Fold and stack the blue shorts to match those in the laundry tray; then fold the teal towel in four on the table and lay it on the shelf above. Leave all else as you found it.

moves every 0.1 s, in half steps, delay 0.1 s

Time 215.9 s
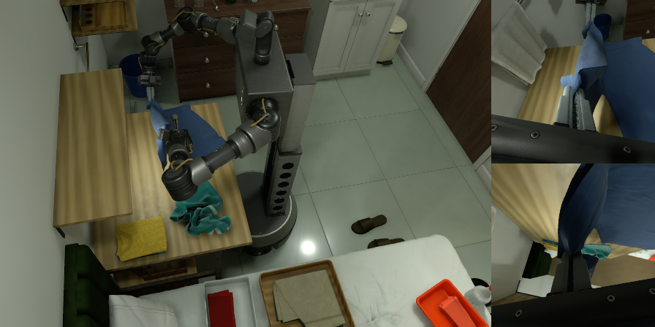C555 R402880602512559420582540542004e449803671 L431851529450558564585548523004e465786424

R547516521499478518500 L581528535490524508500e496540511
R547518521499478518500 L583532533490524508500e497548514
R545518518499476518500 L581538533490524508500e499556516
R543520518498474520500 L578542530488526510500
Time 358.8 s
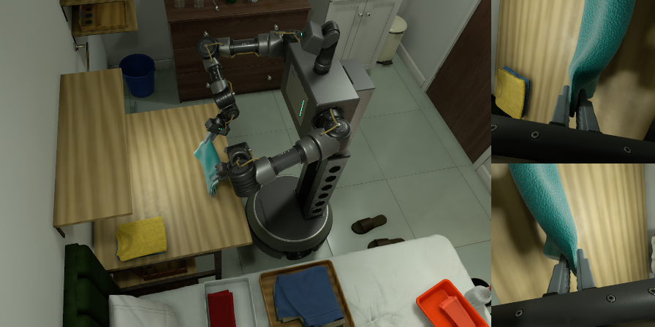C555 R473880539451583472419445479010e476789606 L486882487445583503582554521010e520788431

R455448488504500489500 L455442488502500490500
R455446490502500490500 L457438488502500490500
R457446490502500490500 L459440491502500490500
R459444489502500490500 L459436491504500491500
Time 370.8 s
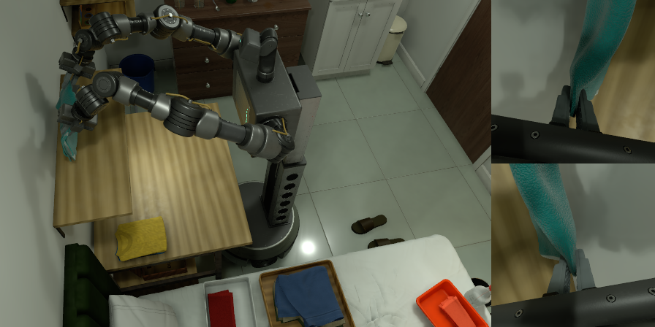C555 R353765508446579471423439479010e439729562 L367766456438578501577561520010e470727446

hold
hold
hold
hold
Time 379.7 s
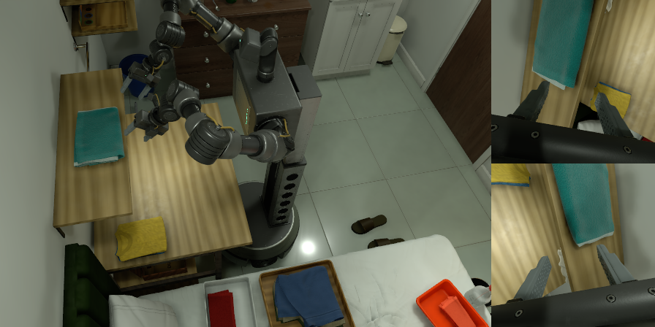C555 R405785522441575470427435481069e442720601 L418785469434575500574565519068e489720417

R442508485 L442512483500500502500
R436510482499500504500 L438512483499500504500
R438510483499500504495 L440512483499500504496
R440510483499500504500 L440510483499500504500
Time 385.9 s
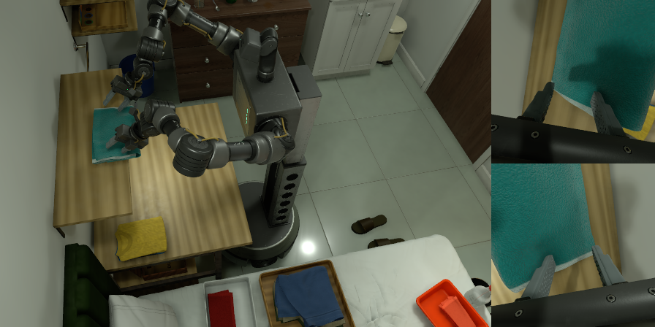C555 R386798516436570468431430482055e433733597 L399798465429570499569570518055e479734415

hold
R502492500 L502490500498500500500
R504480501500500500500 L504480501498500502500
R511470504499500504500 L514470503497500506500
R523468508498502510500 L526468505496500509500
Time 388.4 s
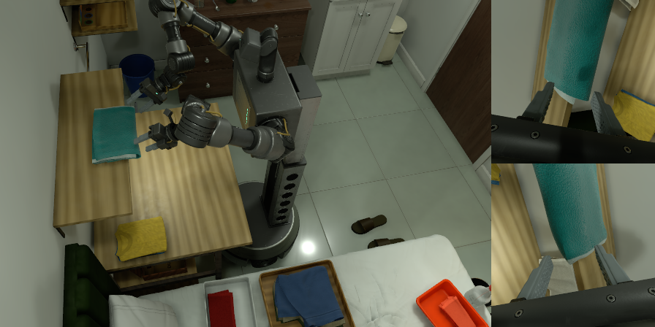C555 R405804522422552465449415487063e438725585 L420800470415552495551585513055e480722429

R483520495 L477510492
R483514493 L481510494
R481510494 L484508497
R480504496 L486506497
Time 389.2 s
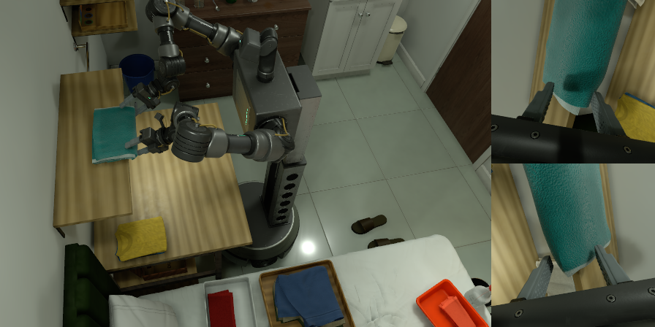C555 R397807520422551465450415487063e433732588 L412804468415552495551585513055e478729423

R492498497 L487500496
R496500499
L498498500
hold
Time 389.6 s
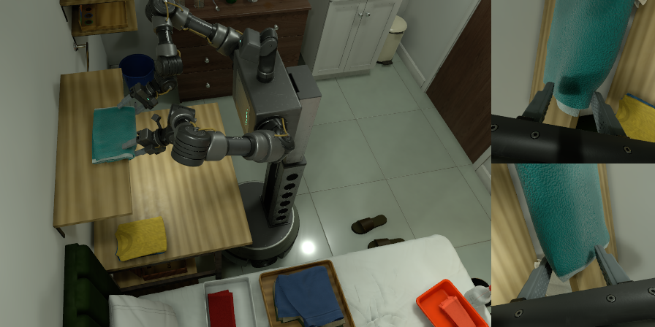C555 R396807519422551465450415487063e433733589 L410804467415552495551585513055e478730422

hold
hold
R498502500504498491497 L498506500501500492500
R496504497506498481500 L496510499503500482497
R494504497507498475500 L494514501506500479500
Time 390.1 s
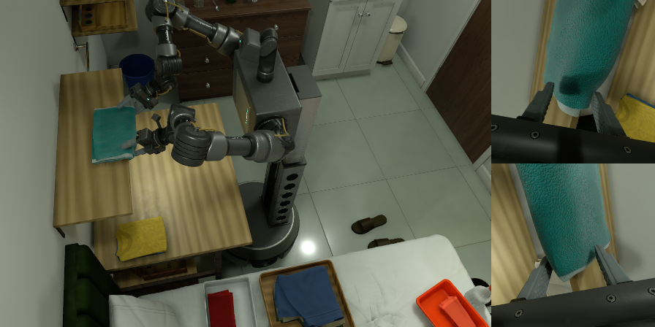C555 R395808519424555466446417486061e433734592 L410804467417555495554583514055e478731420

R494502497506498477503 L492512499506500479493e508500487
R494500497505500483500 L494510499505500483500e506500491
R494498499502500488500 L496506497504500487495
R496498499501500494500 L500506498
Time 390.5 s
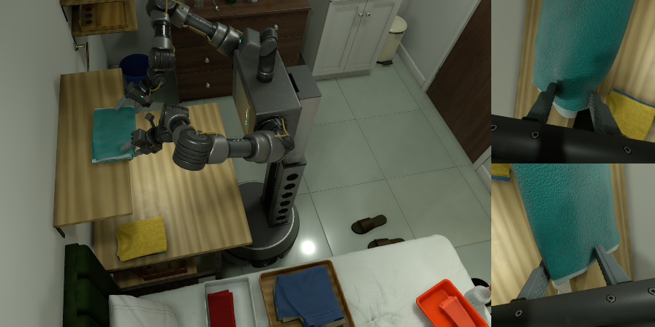C555 R394808519432566467436426483063e433734595 L409806467424565497564575516048e479731418

hold
R498500500 L500502500
hold
L500502500
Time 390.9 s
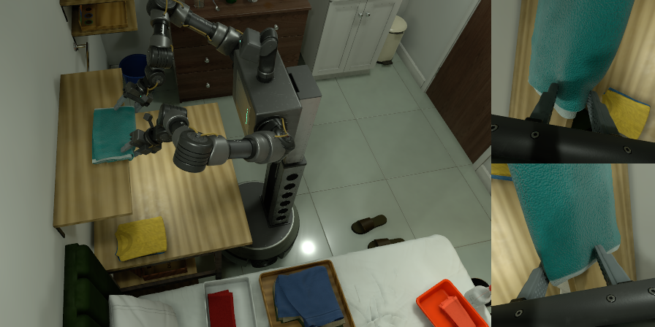C555 R394808519434568468434427482063e433734596 L409807467426568498566573517044e479732417

hold
hold
R500500498500500502500 L500504500498500502505
R502500498499502504500 L500506500497500504510
R502500500499502506500 L500506500499500506500
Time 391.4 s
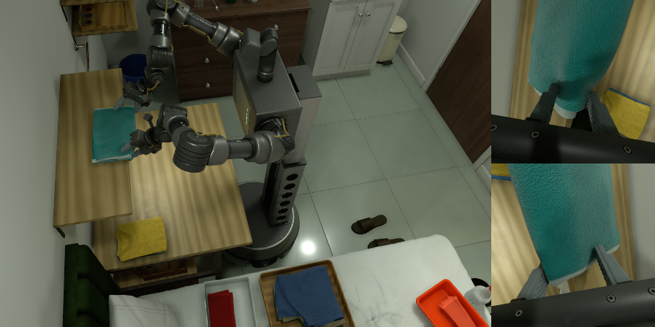C555 R394808519434568468434427482063e433734596 L409807467426567498566573517044e479732418

R502498500497500506500 L500506500499500506500
R502500500497500506500 L500504500499500506500
R500500502499500504500
hold
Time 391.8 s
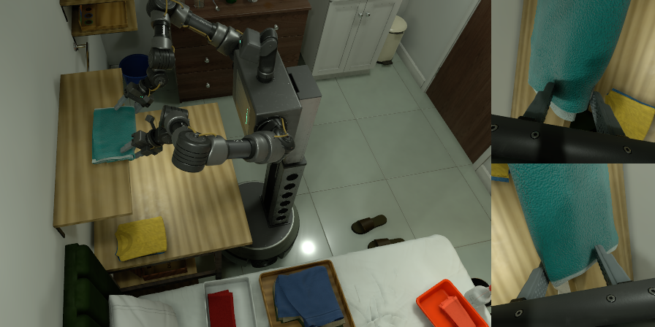C555 R394808518431565467437424484063e433734595 L409808467423564497563576516054e478733418

hold
hold
L504502501502500490500
L506502501505500483497
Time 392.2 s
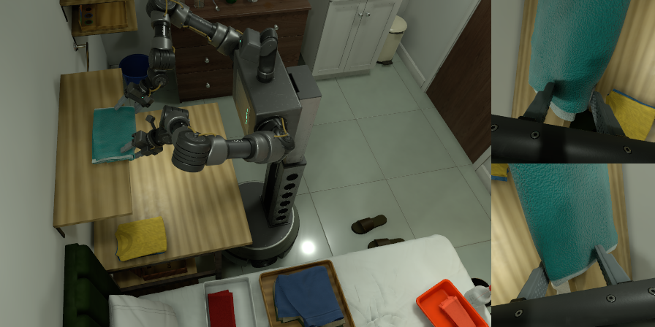C555 R394808519431564467437424484063e433734595 L409809467423564497563576516054e478733418

L510500502505500485508
L512498502502500490504
L514498503501500494508
L511498504501500494492
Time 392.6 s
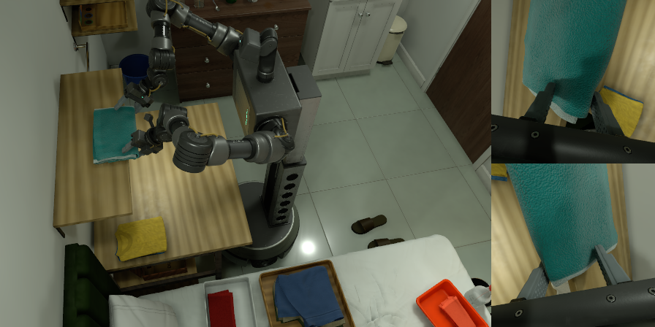C555 R394808519431564467437424484063e433734595 L411808467430571499570569518051e479731417

L504496501499500504491
L496498499495500515500
L492500497493500527496
L491502496490500533494e481504525
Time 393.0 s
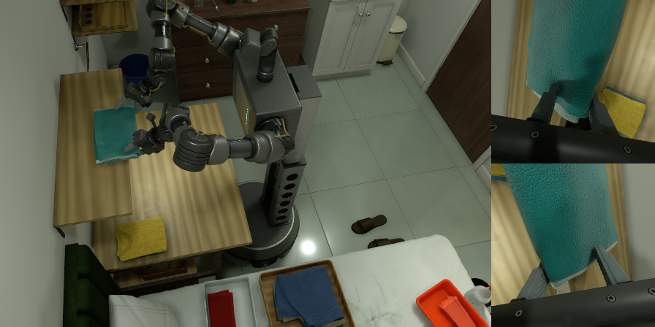C555 R394808519431564467437424484063e433734595 L411808467424565497563576516039e478732418

L492502497490500535500
L494500499492500533500
L496500499493500529500
L496500499494500523500
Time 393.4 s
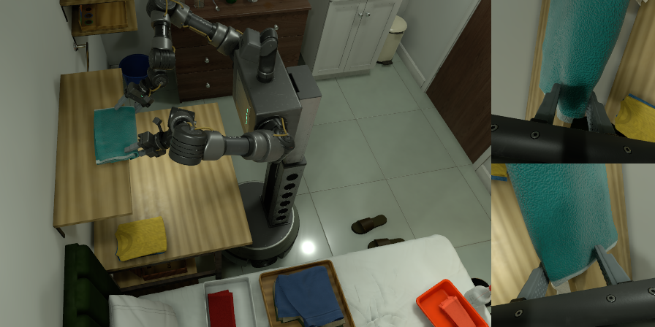C555 R394808519431564467437424484063e433734595 L410808467411545494544589511037e473733426

hold
hold
hold
hold
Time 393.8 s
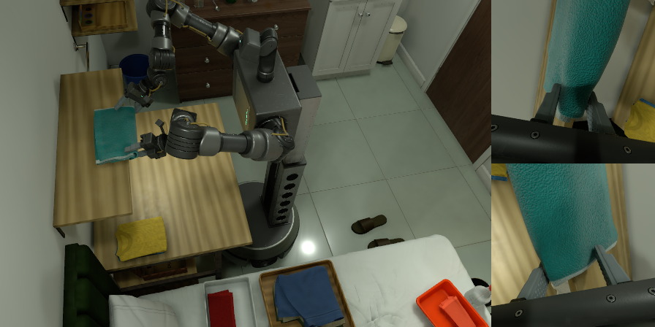C555 R394808519431564467437424484063e433734595 L410808467409540493540591510037e472734429

R500498498500500502497 L498498500499500504500
R500496500500500502494 L498496500499500508500
R500496500499500504500 L498496500496498509500e488490543
R500496500497500504496 L498494500496498511500e487482561
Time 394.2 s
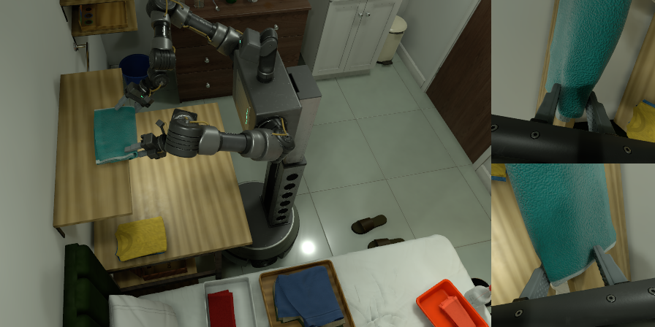C555 R394807519430563467438423484057e433734594 L409807467407537493536593509037e471734431

R502494500497500504500 L498492500496498513500e485482572
R502494502499500504500 L498492500496500513500e486484579
R500496500499500504500 L498494500496500509500e491486574
R500498498499500504500 L498494500499500508500
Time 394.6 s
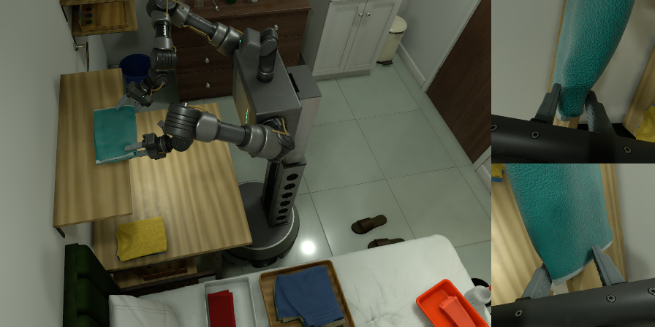C555 R394806519428561466440421485055e433733594 L409806467405529492528596507036e469730444

R500498498
hold
hold
L500500498
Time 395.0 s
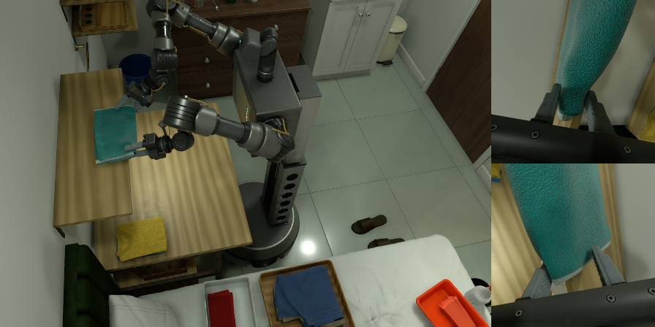C555 R394806519427560466442420485055e433733594 L409805467404527492526596507036e468729451

hold
hold
R500498500500500500496 L498496500500500500503e508490512
R502496500500500502491 L500494500500500500511e511482518
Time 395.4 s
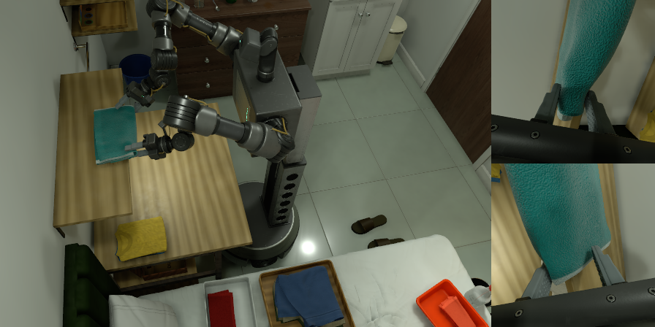C555 R394806519427560466442420485055e433733594 L409805467404527492526596507036e468729451

R504494501499500506500 L502490502e511480518
R504494503499500506491 L506488503498500500503e509482516
R504496501497500506500 L508490501e508486522
R502496500497500506491 L510494502500500500500
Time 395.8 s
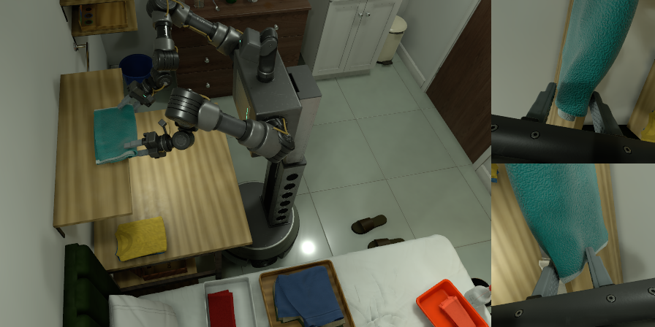C555 R395805519425557466444418486037e433732593 L410803467404526492526596506049e470726455

R502496500499500506500 L511494504e506490536
R502496502499500506494 L513494504e506488546
L513496504e506490544
R504500503499500504491e503494492 L514496503
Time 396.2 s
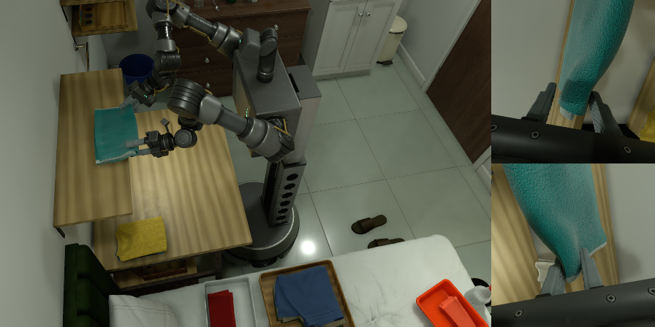C555 R395804519423554465447416486022e433732592 L412802468404526492526596506049e471723461

R502500500499500506500 L511494504
R502500498499500506494 L512494502e509492542
R502500498499500504500 L512494502e511492543
R504502501499500504495 L512494502
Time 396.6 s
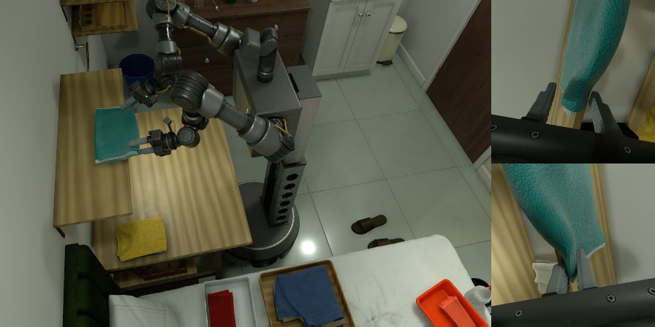C555 R396804519422551465450414487012e434731590 L415801468404526492526596506049e473721471

R502500502499500504500 L508494503
R500502500499500504495 L506496501
hold
hold
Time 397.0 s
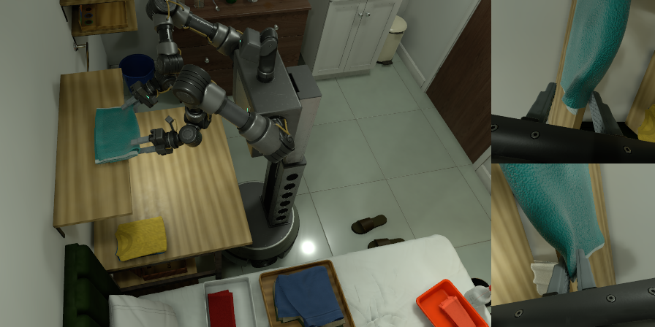C555 R396804519421549464452413487011e434731589 L416800469404526492526596506049e474721473

hold
hold
R500500500
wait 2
L502500500500500500495
L504502503500500500491
L504504503
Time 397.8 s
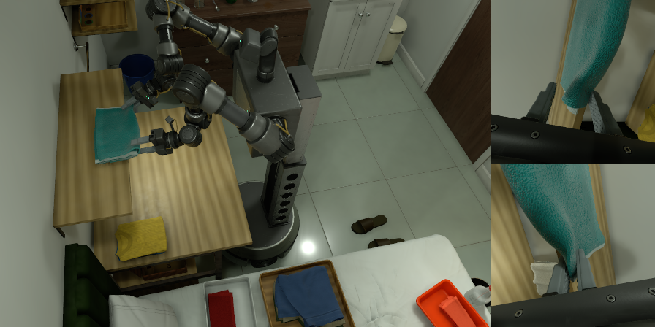C555 R396804519420549464452413487011e434731589 L416800469404526492526596506044e474721475

L504506503500500500491e491510503
L502508500502500498500e493504484
L498510498503500496494e499496473
L496510497501500496500e500492465
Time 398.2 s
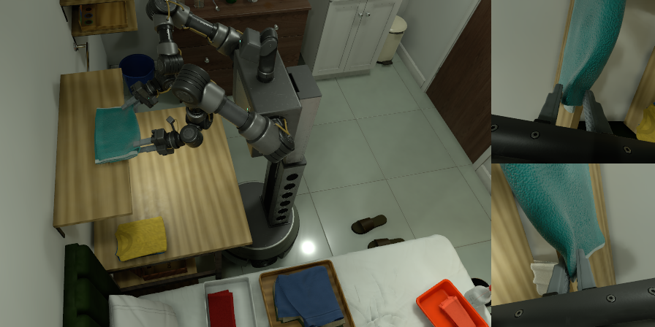C555 R396804519420549464452413487011e434731589 L417802469404527492527596507026e473722474

L496508499501500496500e498492453
L494506499501500496500e498494445
L492502499501500496500e502494445
L494502497e500496457
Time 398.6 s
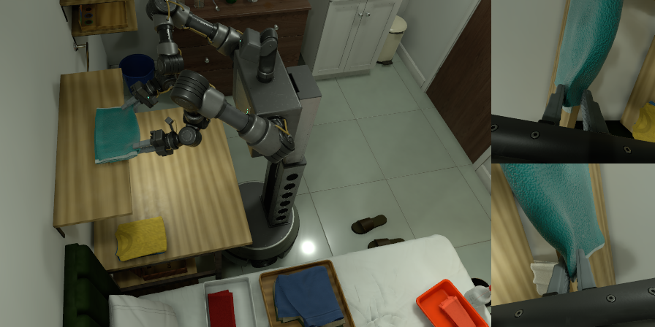C555 R396804519420549464452413487011e434731589 L416803469405530492529595507025e473721467

L496500497e499498471
Le501498484
hold
hold
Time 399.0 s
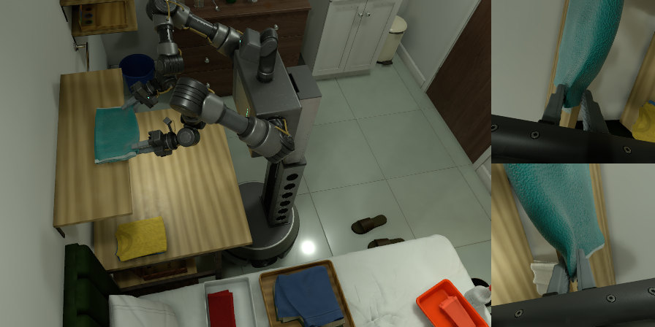C555 R396804519420549464452413487011e434731589 L415803468405531492530595508025e473721461

L504500503503500496514
L508498503503500494526
L516500503503500492500
R500500500 L522506502502502490525
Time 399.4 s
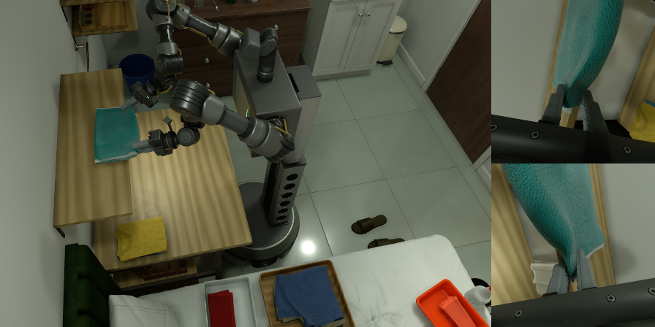C555 R396804519420549464452413487011e434731589 L416803469406533492532594509029e474720458

L521510496501500492500
L516512489501500496500
L511510482500500498500
L508508477
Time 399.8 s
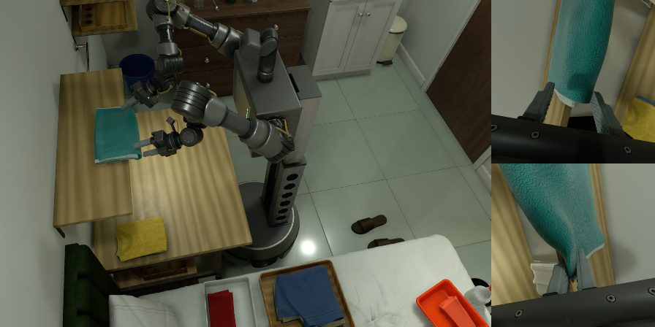C555 R396804519420549464452413487011e434731589 L420805468408538493537592510054e475719454

L504504478
L501502484
L499498492
hold
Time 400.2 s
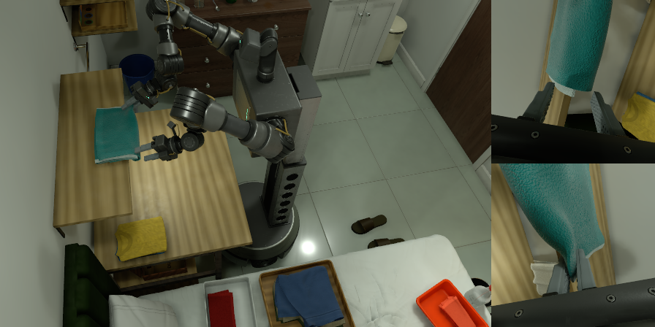C555 R396804519420549464452413487011e434731589 L421806464408538493537592510054e475720449

hold
hold
hold
L499502494500500502500
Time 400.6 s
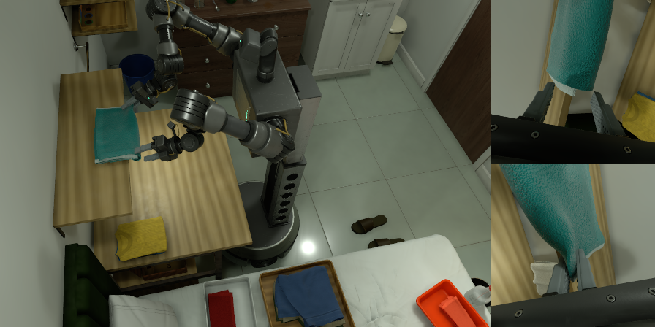C555 R396804519420549464452413487011e434731589 L421806464408538493537592510054e475720448

L496502489499500504496
L488504486499500506500
L480504486499500508493e489516496
L476506487499500506500e491520482
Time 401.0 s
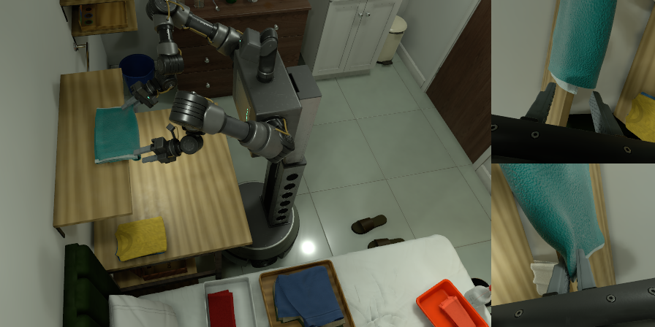C555 R396804519420549464452413487011e434731589 L418806461406534493534594509047e473723448

L475504489499500506497e493520462
L473502491499500504500
L475500491499500504500
L479500492499500504500
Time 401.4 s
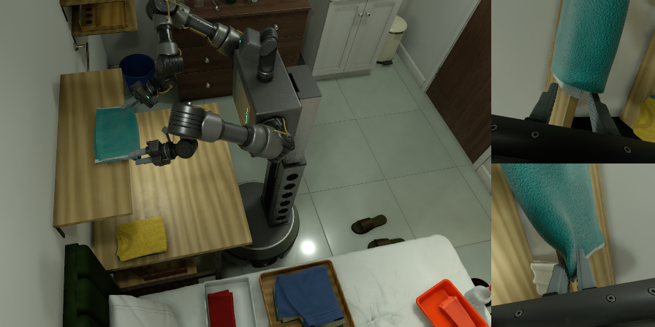C555 R396804519420549464452413487011e434731589 L413807459405531493531595509044e473727437

L486498497e501522460
L492498501e503516472
Le503508484
hold
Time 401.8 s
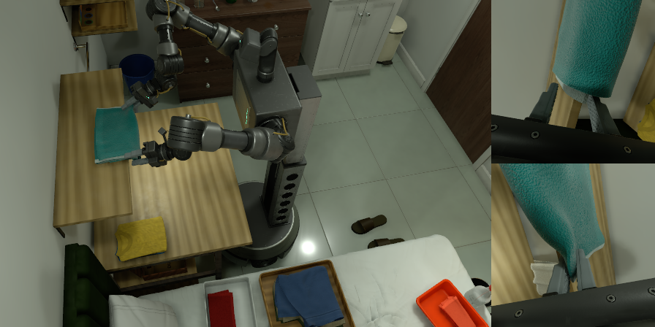C555 R396804519420549464452413487011e434731589 L411807459405530492530595508044e473730432

hold
hold
L502498502500500500495
L501496504500500500491
L503494507
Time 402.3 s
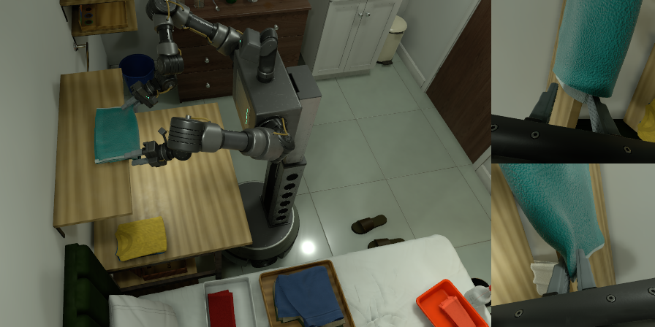C555 R396804519420549464452413487011e434731589 L411807459405530492530595508042e473730432

L503494507498500500491
L505494507499500496500
L505494505501500494491
L506498503
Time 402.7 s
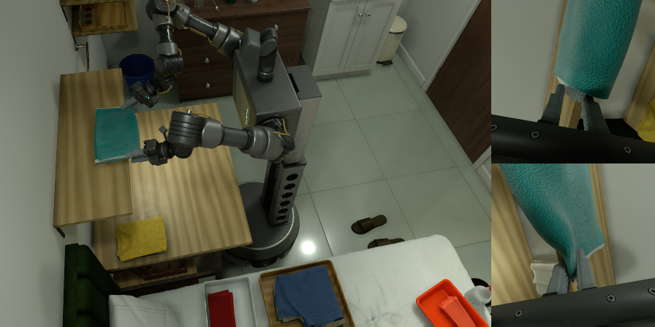C555 R396804519420549464452413487011e434731589 L412805461405532492531595508020e474727433

L504502501500500498492
hold
L500500502500500500496
hold
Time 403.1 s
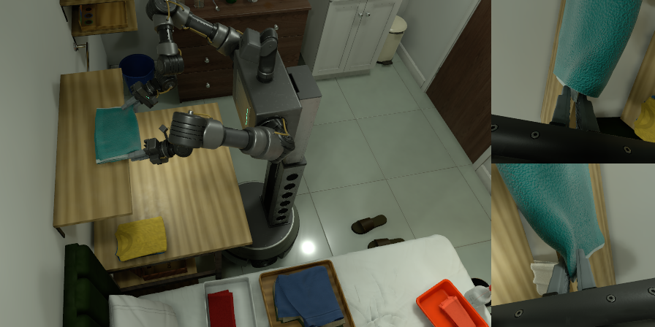C555 R396804519420549464452413487011e434731589 L412805461406533492532594508009e474727434

hold
hold
L502498500501500496497e507506471
R500498500 L502494500501500492500e516510446
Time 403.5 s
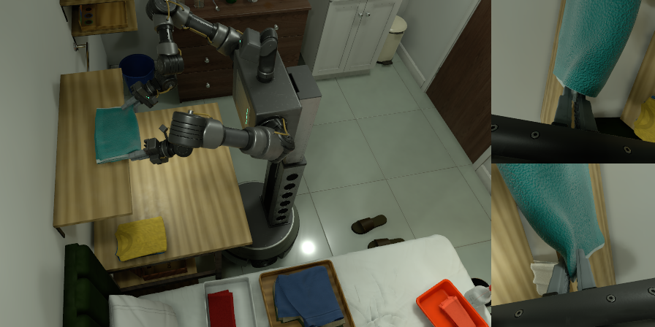C555 R396804519420549464452413487011e434731589 L412806461406533493532594508006e474727434

R500492500 L501488496504500487500e528510434
R498486498 L501484496505500485500e535504433
R498480500 L500478498505500483500e537496444
R498476500 L500474502505502483500e536490456
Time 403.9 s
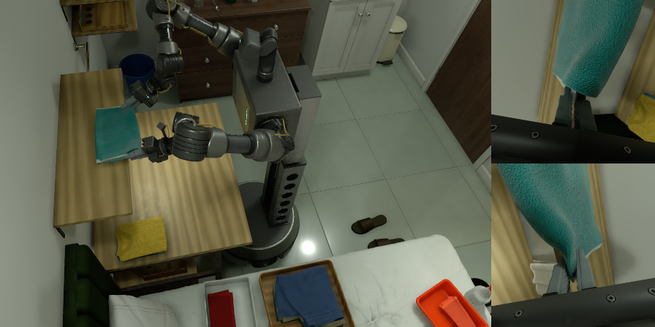C555 R396803519421549464452413487011e435730590 L412803460410542493542590511005e480728420

R496470499498500498500 L498466502505502485500
R492466499499500494500 L494462501504500487500
R488460498501500492500 L490460498504500489500
R486458497502500490500 L487460496504500489500
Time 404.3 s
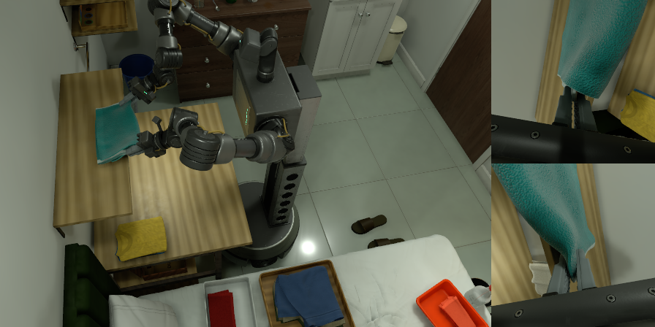C555 R395797519422551464450414487011e436728593 L412797460414551495550586513005e485726415

R485458495502500490500 L485460495504500489500
R483460495502500490500 L483462495504500489500
R481464494504500489500 L481462494502500488500
R479464494504500489500 L479464494502500488500
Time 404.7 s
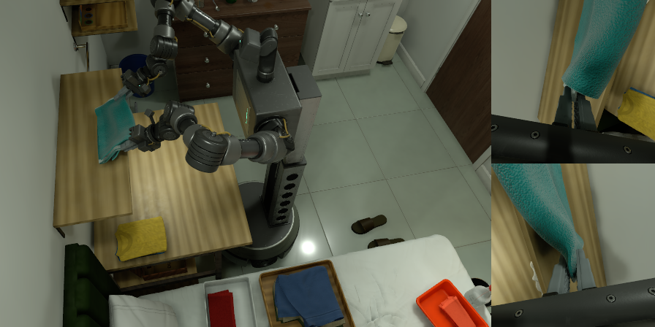C555 R391789518426557465444418486010e438725598 L409789459418558496557581515005e490723412

R475464493502502488500 L475464493502500488500
R473466493502502488500 L473466491504500489500e507488507
R471468493502500490500 L471468491504500491500
R469470492501500492500e508490491 L469470490501500492500
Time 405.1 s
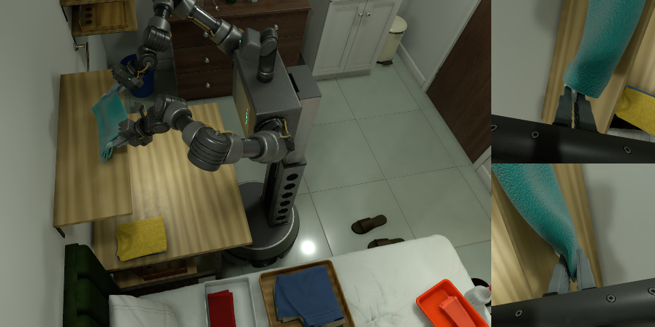C555 R386782517430564467437424485010e440723598 L403782458423564497563576516005e492721413

R467474492501500492500 L469474492501500494500
R467474490503500494500 L467474492501500494500
R465476490501500494500 L465476490501500494500
R463478489501500494500 L463480489501500494500
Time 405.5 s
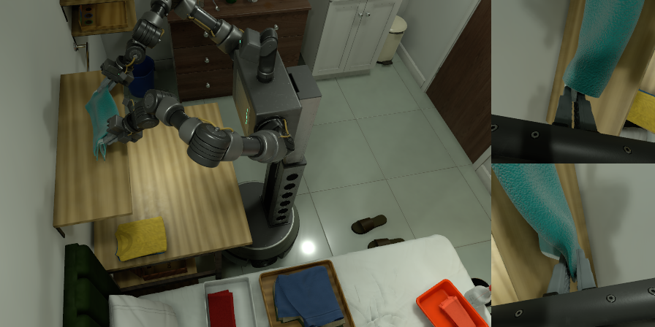C555 R379775515434568468433427483010e441722595 L396775456427568498567572517005e490720416

R461482491501500494500 L461482489503500494500
R459484491501500494500 L459484489
R459486491 L459486489501500496500
R459488489503500496500 L459488489
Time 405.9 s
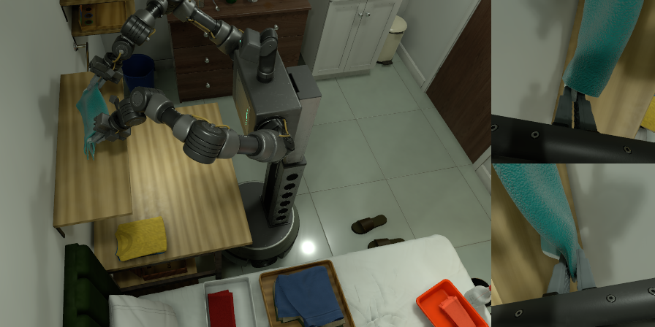C555 R372772513437570468431430483010e440722591 L389772454429571499569570518005e488721418

R459490489 L457490488501500496500
R460492487501500496500 L459492489
R467494490 L467494490
R476496496 L477496494500500498500
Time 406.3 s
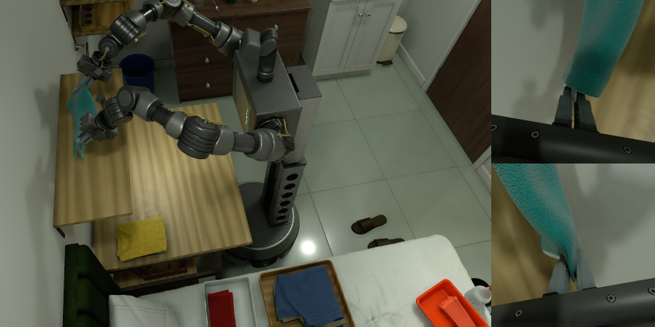C555 R362770510438572469429432482010e439724583 L379770452431572500571568518005e482723424

R490498498
hold
L502498500
R502498500500500498500
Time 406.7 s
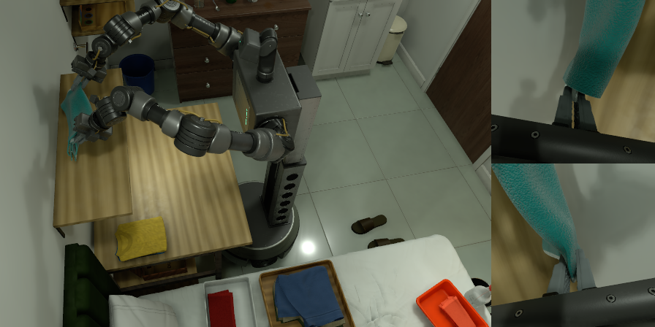C555 R360770510438572469429432482010e438725581 L377770451431573500572567518005e481723426

hold
hold
hold
hold
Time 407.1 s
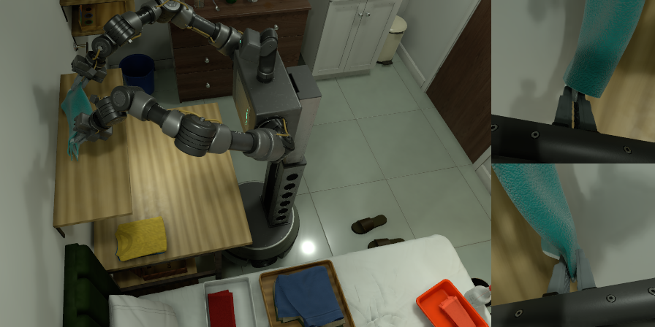C555 R360770510439572469429432482010e438725581 L377770451431573500572567518005e481723426

hold
hold
hold
hold
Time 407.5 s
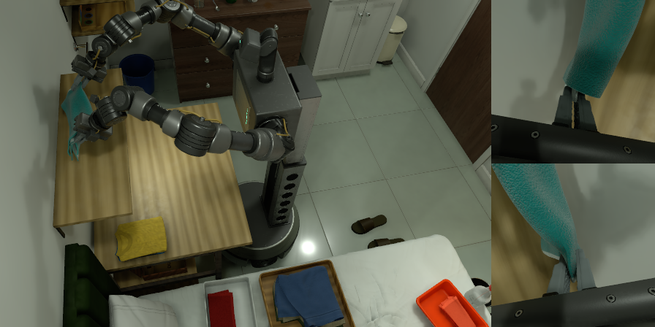C555 R360770510439572469429432482010e438725581 L377770451431573500571567518005e481723426

hold
hold
R502502502 L502500500e504494503
R502510500 L504510501
R504522501 L506522503
